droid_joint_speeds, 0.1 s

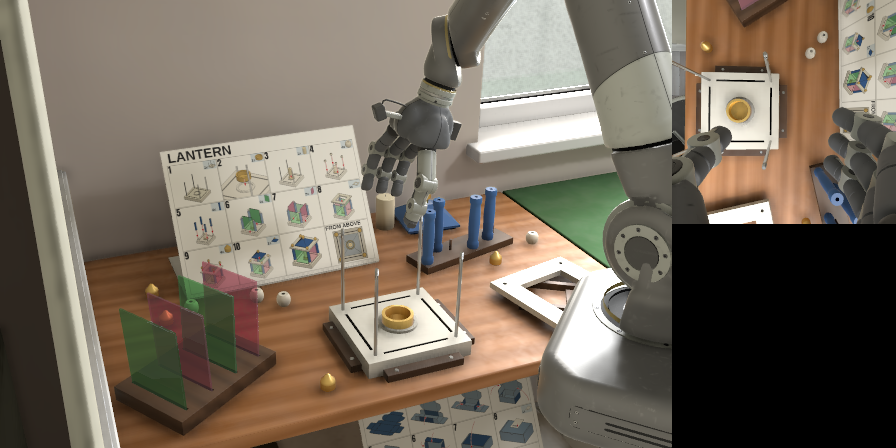R joints 22 22 -21 110 19 61 -37, 512 -258 221, 25 22 -94, 71 -70 3, 108, tips 0 -71 177, 30 60 178, 0 61 179, -30 60 178. Torso joints 776. Base. Camera 22 922 793, 41 -80 -44, -89 -45 -1

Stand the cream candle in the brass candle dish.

[0.12, 0.28, -0.13, -0.63, -0.11, 0.37, 0.30, 0.40, 0.000, 0.027, 0.001, 0.000, -0.034, 0.000, 0.000, -0.039, 0.000, 0.000, -0.036, 0.000, 0.000, 0.000, 0.000, 0.00]
